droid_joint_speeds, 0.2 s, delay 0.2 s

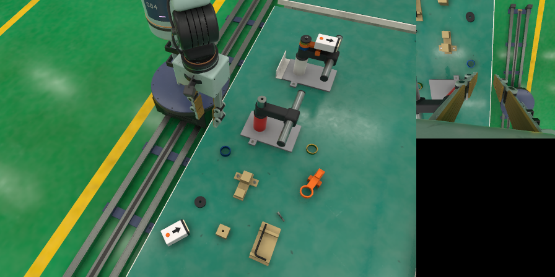R joints -40 44 104 0 33 47, 616 488 137, -2 -2 -100, -11 -99 2, 52. Torso joints 189. Camera 1100 797 922, -44 -30 -85, -43 90 -9

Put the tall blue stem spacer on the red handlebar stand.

[-0.06, 0.27, -0.31, -0.02, 0.06, 0.14, 0.71, 0.000]
